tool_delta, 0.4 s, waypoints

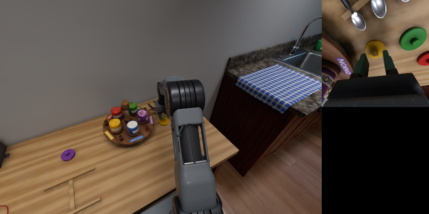R 19 608 612, 0 100 -1, 95 0 31, 38. Base. Camera 660, 0 66 75, 100 0 0

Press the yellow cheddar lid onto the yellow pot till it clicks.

R499501527500500500500 B500500500
